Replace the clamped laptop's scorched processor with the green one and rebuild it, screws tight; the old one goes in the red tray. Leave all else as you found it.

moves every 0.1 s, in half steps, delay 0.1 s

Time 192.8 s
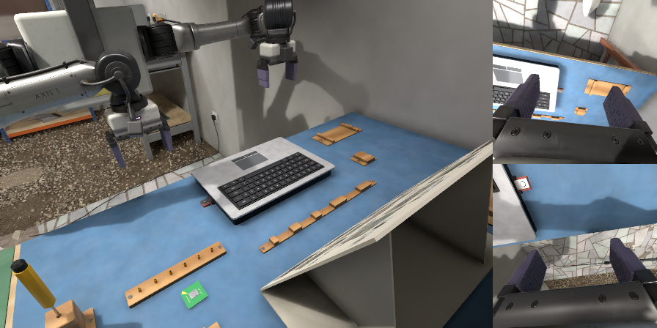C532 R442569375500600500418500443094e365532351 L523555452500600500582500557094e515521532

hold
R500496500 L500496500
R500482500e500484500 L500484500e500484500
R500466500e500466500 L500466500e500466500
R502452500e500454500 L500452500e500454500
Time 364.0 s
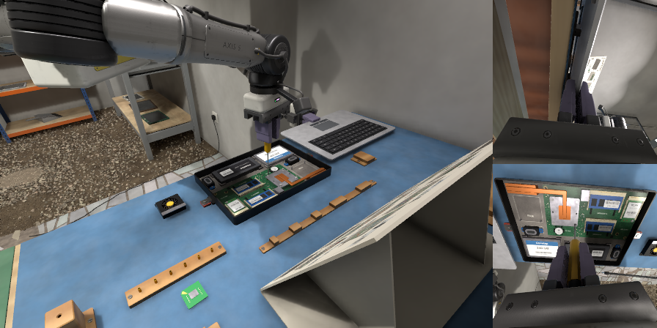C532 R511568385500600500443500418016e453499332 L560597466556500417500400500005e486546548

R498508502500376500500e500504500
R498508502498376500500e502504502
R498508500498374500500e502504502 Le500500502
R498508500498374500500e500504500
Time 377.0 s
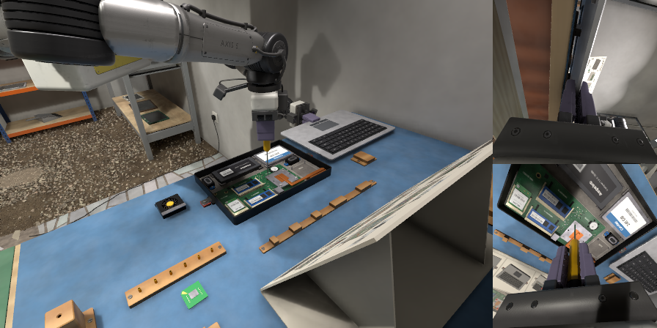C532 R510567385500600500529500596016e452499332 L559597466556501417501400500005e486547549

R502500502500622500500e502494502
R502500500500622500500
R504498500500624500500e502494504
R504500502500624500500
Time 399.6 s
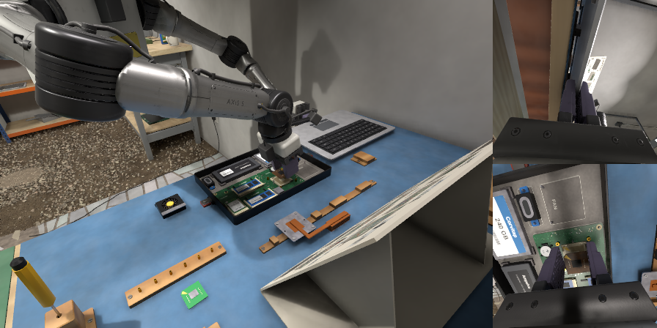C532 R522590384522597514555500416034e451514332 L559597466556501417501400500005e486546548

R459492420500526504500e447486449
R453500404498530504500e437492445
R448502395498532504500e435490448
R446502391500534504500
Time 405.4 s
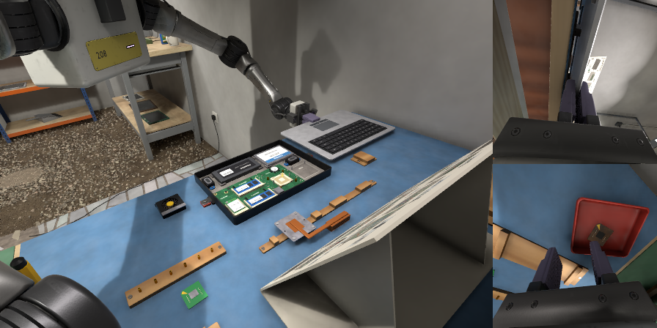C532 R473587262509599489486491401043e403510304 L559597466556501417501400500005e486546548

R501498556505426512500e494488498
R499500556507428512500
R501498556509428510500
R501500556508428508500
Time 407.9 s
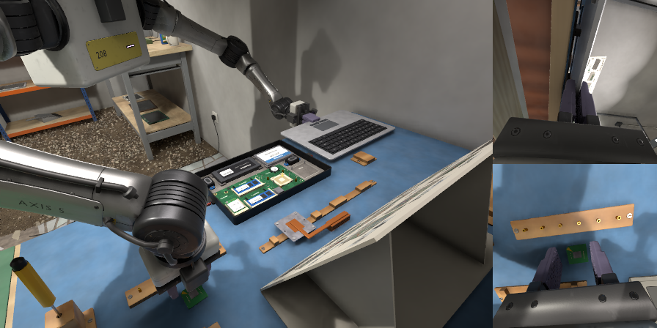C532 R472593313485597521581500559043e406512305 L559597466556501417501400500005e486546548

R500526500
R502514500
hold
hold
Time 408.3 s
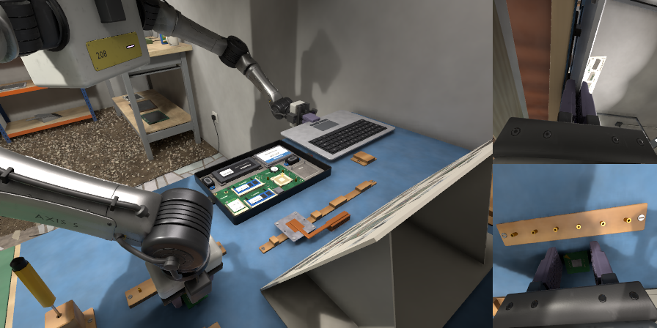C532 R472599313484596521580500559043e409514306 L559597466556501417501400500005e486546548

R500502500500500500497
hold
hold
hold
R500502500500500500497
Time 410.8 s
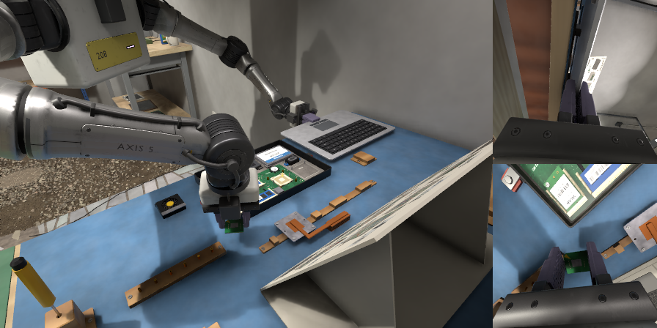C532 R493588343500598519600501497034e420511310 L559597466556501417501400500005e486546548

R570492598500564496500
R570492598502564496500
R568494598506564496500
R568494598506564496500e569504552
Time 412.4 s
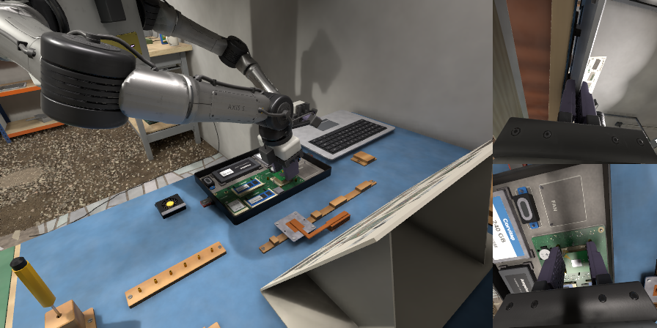C532 R522593385522596514556500417034e452517334 L559597466556501417501400500005e486546548

R500508500
R500508500
R500508500
R500506500
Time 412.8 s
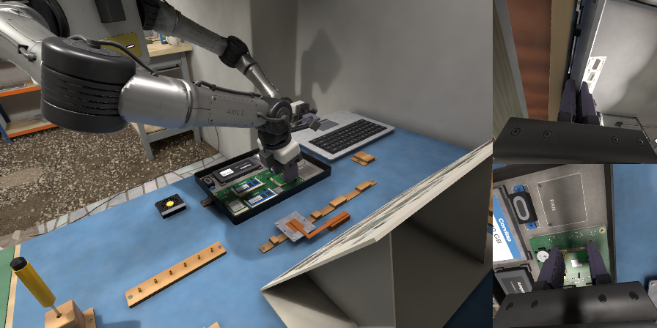C532 R522595385523596515556500417034e451519333 L559597466556501417501400500005e486546548

R500504500
hold
R500502500
hold
hold
R500502500500500500509
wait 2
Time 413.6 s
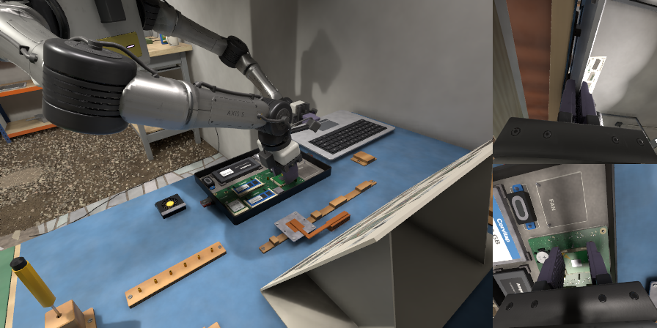C532 R522596386522596515556500417034e451519334 L559597466556501417501400500005e486546548

hold
hold
hold
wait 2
R500476498500500500525
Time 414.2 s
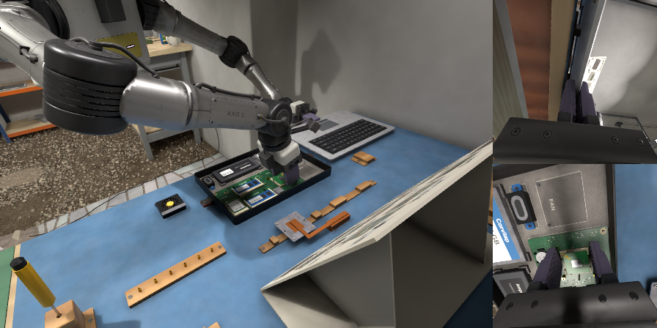C532 R522596386523596515556500417043e451519334 L559597466556501417501400500005e486546548

R500452492500504502500
R501450474502524506500
R500466456505546514500e487478483
R499484444507558518500e487484485
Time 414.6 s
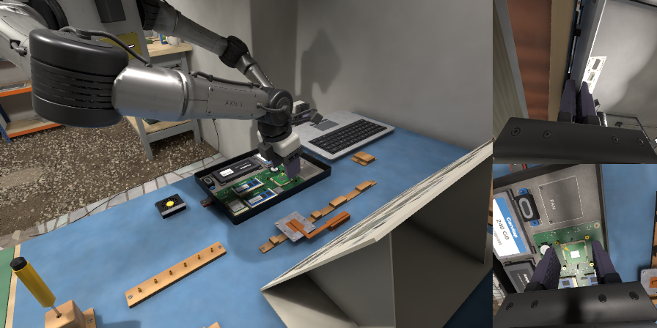C532 R522588382521597514546503411057e450515331 L559597466556501417501400500005e486546548

R499494440507564518500e487494487
R498498434505568518500e489498489
R498498432503570518500e491494490
R500498430501572516500e491492490
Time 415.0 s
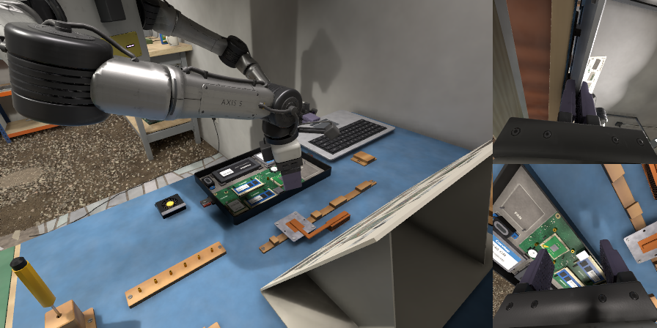C532 R522587371515598510505509401068e448514329 L559597466556501417501400500005e486546548

R498498430501574516500
R498498430499572514500
R498498432499572514500
R498502436497570512500
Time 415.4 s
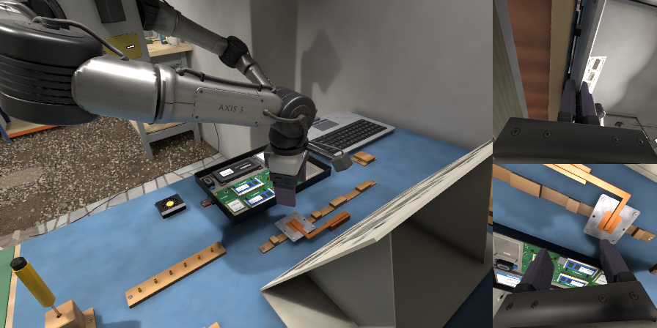C532 R521586356507600505453508412068e446513327 L559597466556501417501400500005e486547548

R499508444495566510500e504498504
R498524460496546508500
R501536474498522504500
R499530488498508502500
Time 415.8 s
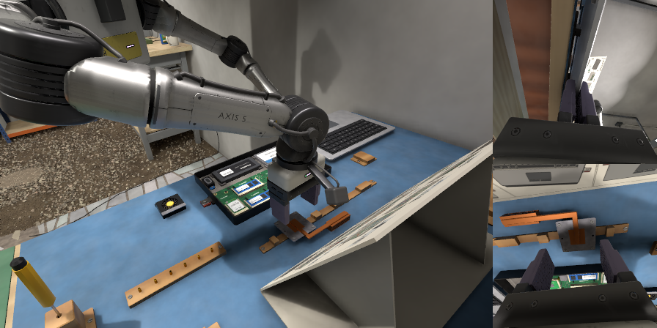C532 R521588344501600500419501441068e446513327 L559597466556501417501400499005e486546548

hold
hold
R500500500
R500504500
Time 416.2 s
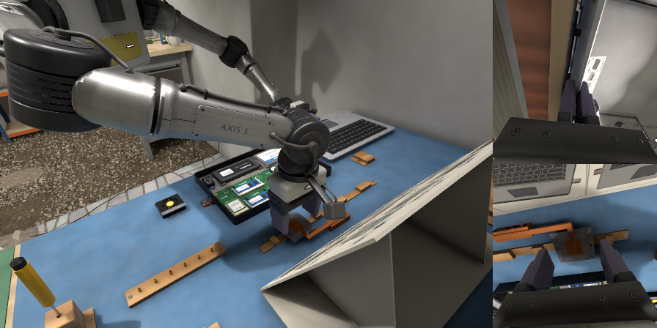C532 R521592343500600500417499444068e447516328 L559597466556501417501400500005e486546548

R500516500502500498500
R502526502
R502528502500502500500
R502524502
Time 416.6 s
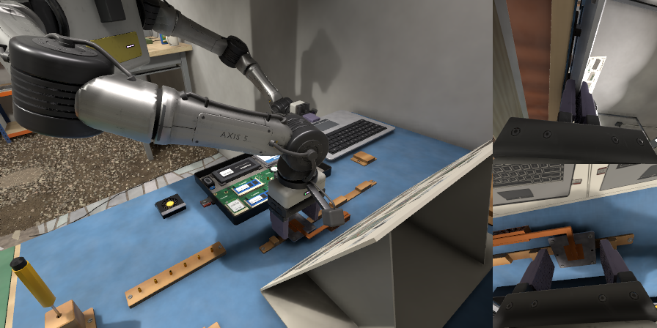C532 R521596343500600500417501445068e447517329 L559597466556501417501400500005e486546548

R500514500
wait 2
R500500500
R500500500500500500460
R500500500500500500460
R500500500500500500460
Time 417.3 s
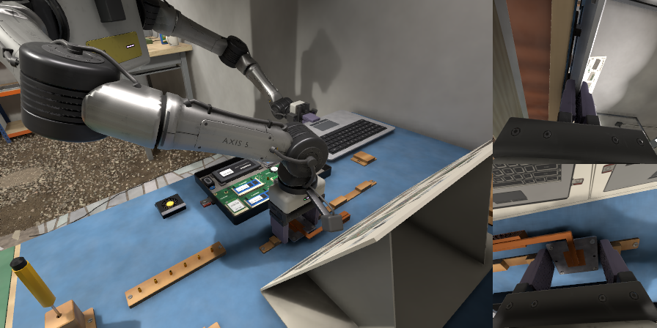C532 R521598343500600500416500445068e447519330 L559597466556501417501400500005e486546548

hold
R500500500500500500460
R500500500500500500490
R500500500500500500490
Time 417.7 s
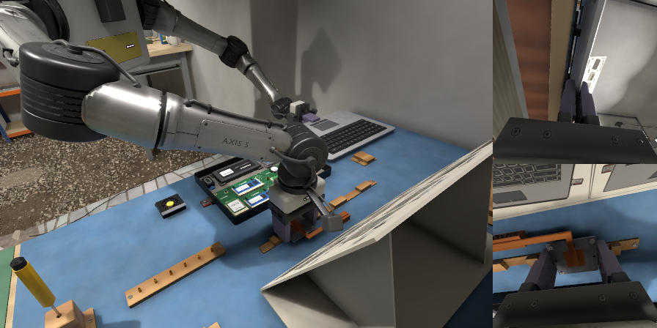C532 R521598343500600500416500445059e447519330 L559597466556501417501400500005e486546548

R500500500500500500490
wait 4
R500482500
R500462502
R501450514
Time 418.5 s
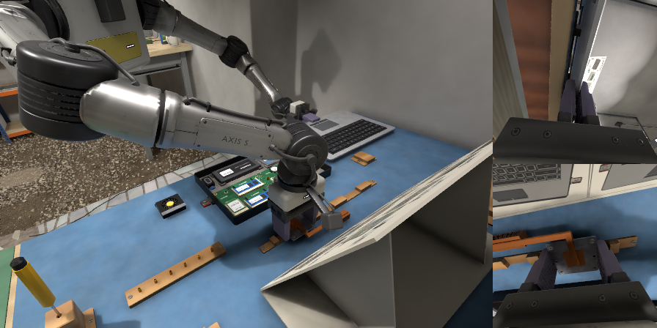C532 R521596343500600500416500445059e447519329 L559597466556501417501400500005e486546548

R500452532e502468494
R499466558e510472503
R496482580500498500500
R496492600
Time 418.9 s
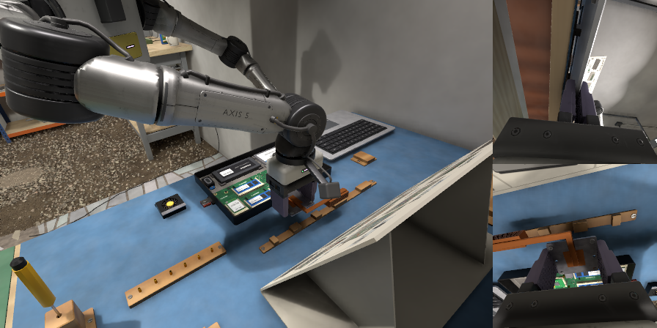C532 R521587352500600500416500445059e447513328 L559597466556500417500400500005e486546548

R496492610
R496492608
R495496598e528498533
R496514574502498500500e528504533
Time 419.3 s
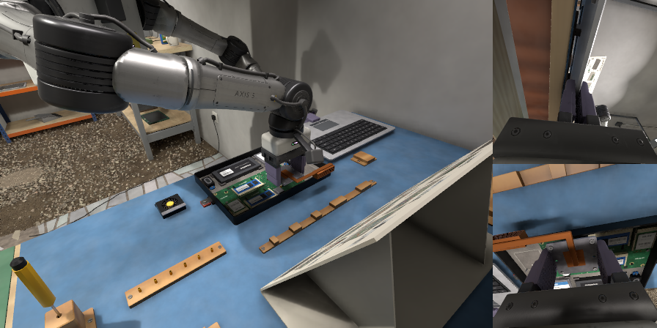C532 R520586374500600500417500445059e453512334 L559597466556501417501400500005e486546548

R499530552
R497542526
R499540510
R500528500
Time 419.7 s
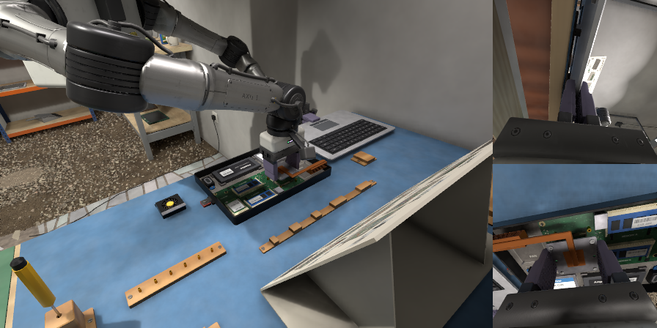C532 R519593383500600500417500444059e457515339 L559597466556501417501400500005e486546548

hold
hold
hold
R502502498
R502504498502502500500
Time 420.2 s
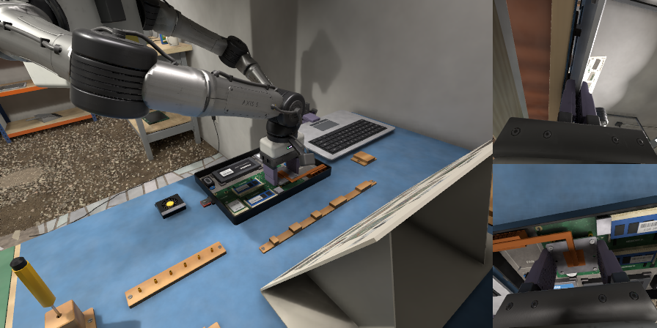C532 R519595383500600500417500444059e457517340 L559597466556501417501400500005e486546548

R500506500
R500506500
R502508500
R502506500
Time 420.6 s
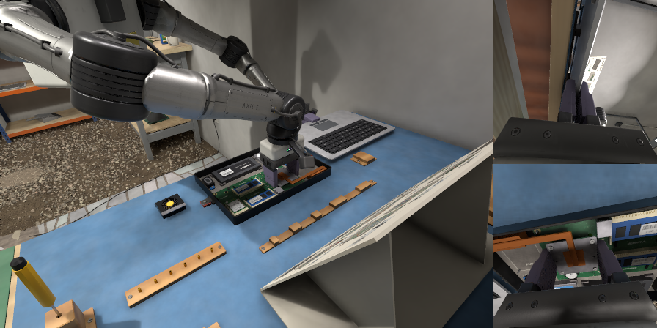C532 R519596383500600501417501445059e457518340 L559597466556501417501400500005e486546548

R500506500
R500504500
R500504500
hold
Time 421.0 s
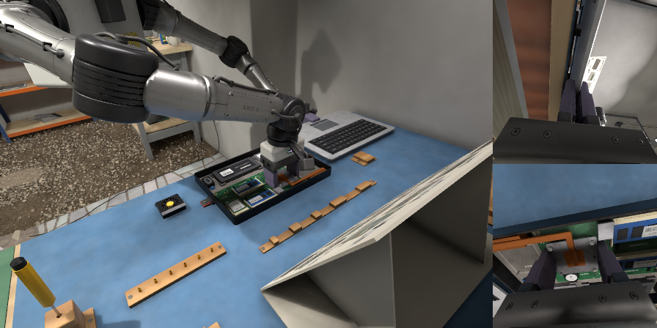C532 R519597383500600501417501445059e457519341 L559597466556501417501400500005e486546548

hold
R500502500500500500510
R500502500500500500508
hold
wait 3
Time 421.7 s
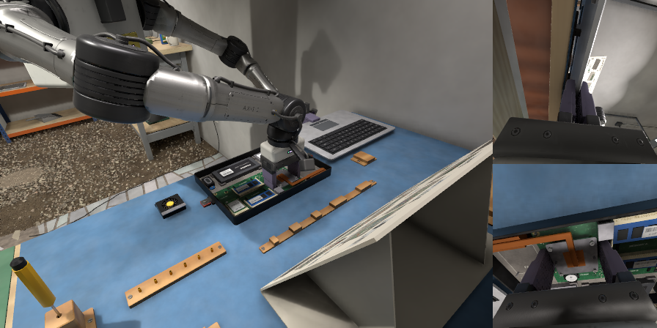C532 R519598383500600501417500445067e457519341 L559597466556501417501400500005e486546548

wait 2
R500474498
R494450494
R481442479500496498500
R462450460500492500500e467460452
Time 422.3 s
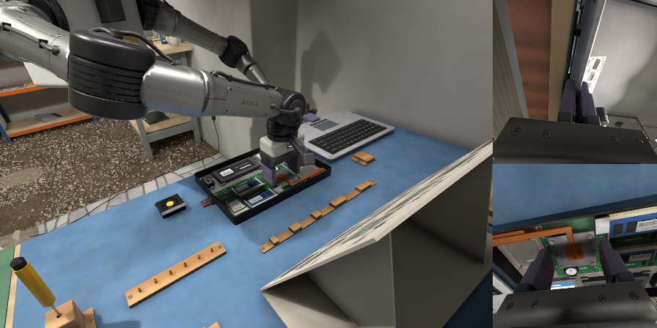C532 R519592383500600501417501444067e456516339 L559597466556501417501400500005e486546548

R443454443500490500500
R428458430500488500500
R420460422500486500500
R419458420498486502500
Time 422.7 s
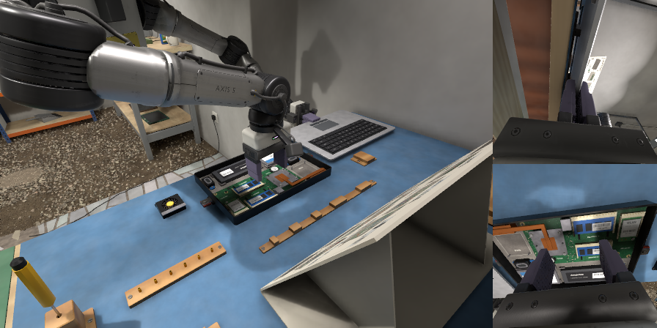C532 R508583372501600501421501439067e446509326 L559597466556501417501400500005e486546548

R419458420498486502500e408468437
R420458422500486500500e401470441
R417460420500486500500e395474446
R415462421500486502500
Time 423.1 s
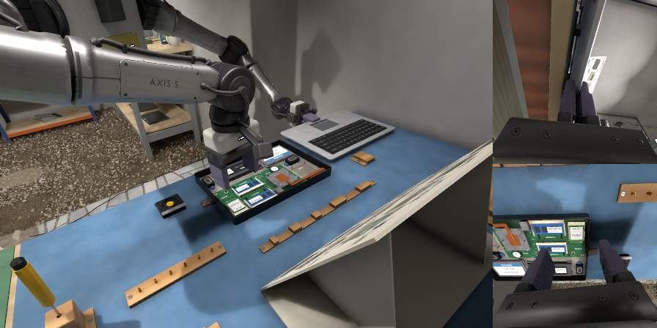C532 R491573355501600501428501431067e426503312 L559597466556501417501400500005e486546548

R417464418500486502500
R417466418498486500500
R417470418498486500500
R415474419500486502500
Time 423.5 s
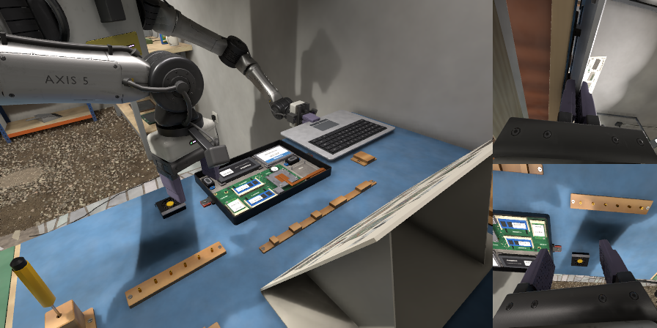C532 R474566338501600501435501424067e402500303 L559597466556501417501400500005e486546548

R415476419500486502500
R415480417498486500500
R415482417498486500500
R415484417500486502500
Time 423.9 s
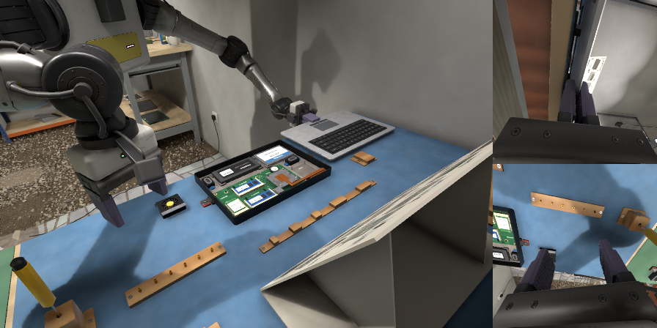C532 R456561321501600500444501417067e377501301 L559597466556501417501400500005e486546548

R415484419500486502500
R417486420498486500500e413514525
R432488434498490500500e431516522
R449492453500492500500
